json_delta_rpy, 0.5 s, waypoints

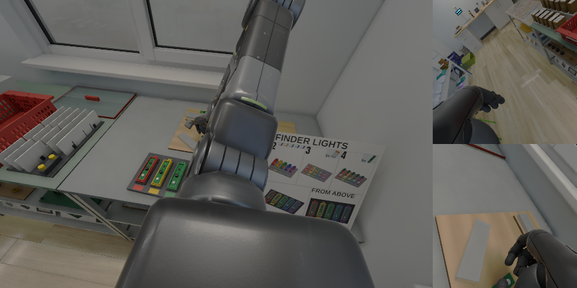R 148 -616 56, 0 1 -100, 61 -79 0, 10, tips 18 29 106, 17 66 108, 6 43 74, -10 40 66, -21 39 59. L 516 139 524, 0 0 -100, -100 0 0, 96, tips 15 12 123, 21 -106 124, 4 -106 125, -13 -107 122, -28 -104 102. Base. Head -81 47. Camera 22 -81 602, 7 -67 -74, -99 -15 4

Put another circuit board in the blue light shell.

{"right": {"position": {"x": -22.5, "y": -4.2, "z": -26.2}, "rotation": {"roll": -0.1, "pitch": 0.2, "yaw": -0.7}, "thumb": {"thumb_x": 0.0, "thumb_y": -1.0, "thumb_z": 0.7}, "index": {"index_x": -0.5, "index_y": -0.8, "index_z": -0.3}, "middle": {"middle_x": 0.0, "middle_y": 0.1, "middle_z": 0.2}, "ring": {"ring_x": 0.0, "ring_y": -0.3, "ring_z": -0.6}, "little": {"little_x": 0.2, "little_y": 0.2, "little_z": 0.3}}, "left": {"position": {"x": 1.2, "y": -0.5, "z": -0.4}, "rotation": {"roll": -0.1, "pitch": 0.1, "yaw": 0.1}}, "base": {"forward": 0.1, "left": 0.1, "turn_left": 0.0}}
